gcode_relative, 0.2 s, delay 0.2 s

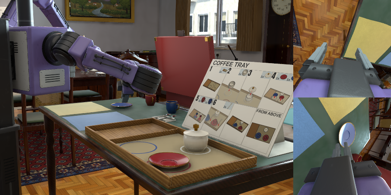R 487 -113 61, 40 55 -73, 44 58 68, 14. L 461 280 154, 0 0 -100, -26 -97 0, 94. Base. Camera -695 -1225 342, 76 63 -17, 64 -77 0

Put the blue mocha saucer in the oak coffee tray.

T1 G91 G1 X0.3 Y0.2 Z-0.8
